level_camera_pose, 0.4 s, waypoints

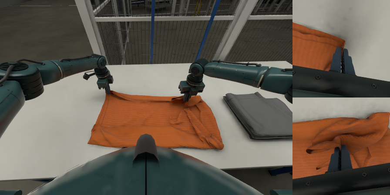R 224 481 419, -1 100 1, 99 1 10, 3. L -234 499 497, -1 100 0, -3 0 100, 4. Base. Head 0 48. Camera 1342, 0 74 67, 100 0 0
R556620355499600501599501510003 L441625374499600500497500600004 B500500500 E500500

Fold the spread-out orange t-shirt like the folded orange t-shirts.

R556613355499600501600501510001 L441621373499600500497500600001
